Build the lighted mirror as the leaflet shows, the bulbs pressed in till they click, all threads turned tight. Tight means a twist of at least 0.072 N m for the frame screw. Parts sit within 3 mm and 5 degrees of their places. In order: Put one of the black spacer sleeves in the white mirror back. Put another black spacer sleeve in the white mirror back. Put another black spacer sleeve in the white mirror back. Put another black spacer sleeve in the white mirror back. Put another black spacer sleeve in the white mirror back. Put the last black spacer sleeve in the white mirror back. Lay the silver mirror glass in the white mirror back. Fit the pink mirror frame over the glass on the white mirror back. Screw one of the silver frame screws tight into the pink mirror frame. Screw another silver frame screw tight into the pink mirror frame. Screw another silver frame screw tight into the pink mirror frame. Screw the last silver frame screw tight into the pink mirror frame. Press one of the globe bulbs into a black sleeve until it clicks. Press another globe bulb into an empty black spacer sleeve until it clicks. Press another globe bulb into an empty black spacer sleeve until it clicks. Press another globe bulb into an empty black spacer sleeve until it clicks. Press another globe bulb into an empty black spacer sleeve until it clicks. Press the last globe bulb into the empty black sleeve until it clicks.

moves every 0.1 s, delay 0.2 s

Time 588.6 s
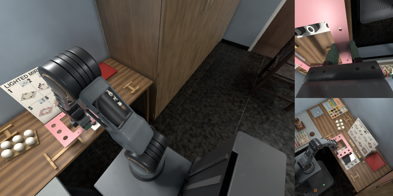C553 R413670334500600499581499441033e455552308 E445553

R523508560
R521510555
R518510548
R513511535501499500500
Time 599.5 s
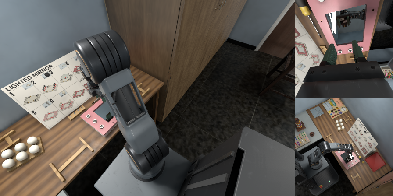C553 R433650364501600501582500443044e473545313 E445553

R500521500e500521500
R500520500e500521500
R500517500e501520498
R500511500e502516497
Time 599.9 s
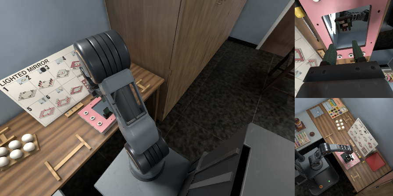C553 R433649364500600501582500443044e473545313 E445553

hold
hold
hold
hold
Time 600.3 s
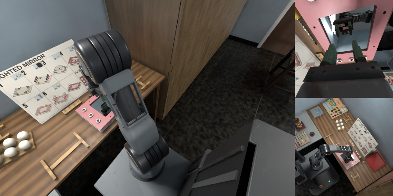C553 R433647364500600501582500443044e474545312 E445553

hold
R497501500500496500473
R492502501500491500500
R486503501500485500500
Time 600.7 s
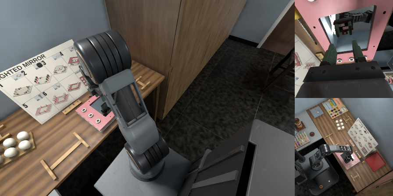C553 R433648364500600501582500443044e473545312 E445553

R482503501500479500500
R477504501500473501500
R473505502500468501500
R471505502500467500500
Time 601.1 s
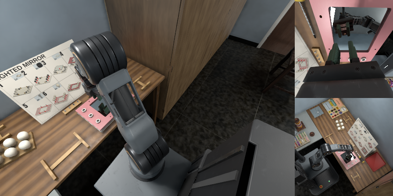C553 R427649365501600501594500465021e471546314 E445553

R470505502500466500500
R470505502500466500500
R471505502499466501500
R471505502499465501500
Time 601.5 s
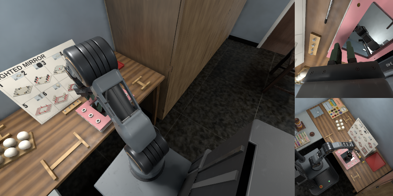C553 R415651365500600501599500513017e464551316 E445553

R470505501500465501500
R470505501500466500500
R472505502500467500500
R475505502500470500500
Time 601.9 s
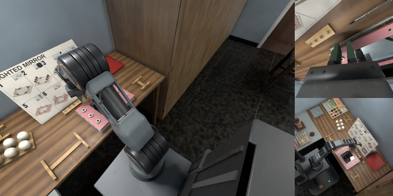C553 R402653366500600500581500559017e457557318 E445553

R479505501500475501500
R487509501500485501500
R494513501500492501500
R498510500
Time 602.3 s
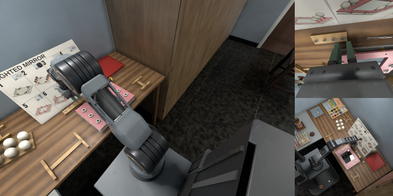C553 R393655366500600500552500586017e450563320 E445553

hold
R500501500
hold
hold
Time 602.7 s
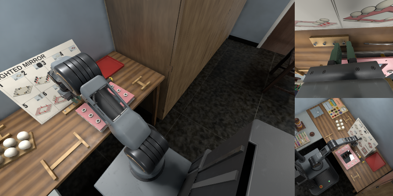C553 R391658367500600500548500588017e448566321 E445553

R499503501
R498507502
R498510502500500499500
R498509501
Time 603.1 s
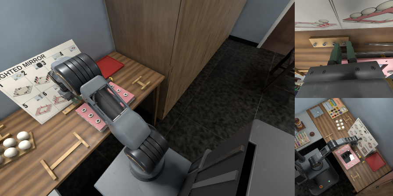C553 R391659367500600500548500588017e448566321 E445553

R499506500
hold
hold
R500500500500500500483
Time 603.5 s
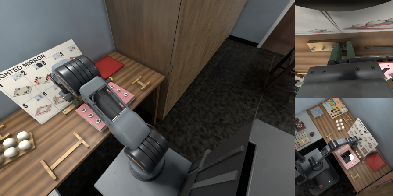C553 R391662367500600500548500588017e447568322 E445553

hold
hold
hold
hold
hold
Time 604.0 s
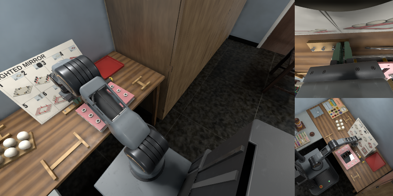C553 R391662367500600500548500588008e447569322 E445553

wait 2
R501490500
R501482500500498500500
R503481500500488500500
R506488499500477500500
R508493499500469501500
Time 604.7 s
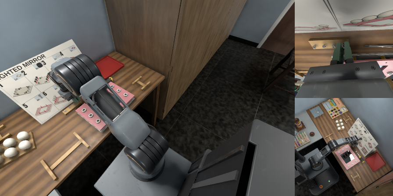C553 R391659367500600500547500588007e448567321 E445553

R510495499500464501500
R510496499500462500500
R511497498500462500500
R510497498500462500500
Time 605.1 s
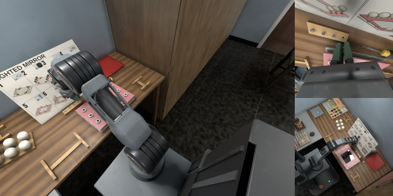C553 R394655367500600500508500600007e451563320 E445553

R510497498500461500500
R510496499500461500500
R510496499500462500500
R510496499500462500500
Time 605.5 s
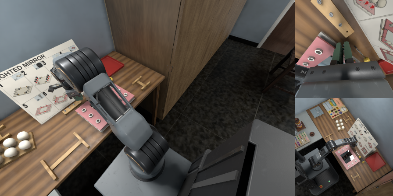C553 R398654366500600500455500589007e453560319 E445553

R510496498500462500500
R510497498500462500500
R510496499500462501500
R510497499500462501500
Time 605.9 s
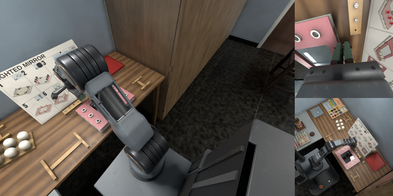C553 R402652366500600500415500552007e456557318 E445553

R510496499500461500500
R510496498500461500500
R510497498500462500500
R510497498500466500500
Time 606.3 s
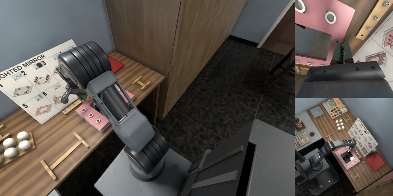C553 R407651365499600501400499499007e459554317 E445553

R508498499500471500500
R505504500500479500500
R503509500500488500500
R501508500500495500500
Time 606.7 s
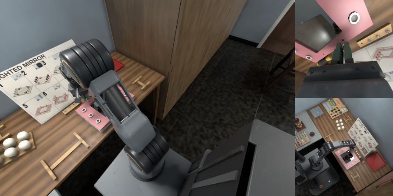C553 R411649364500600500412500452007e461552316 E445553

hold
hold
R500501499
R500502499
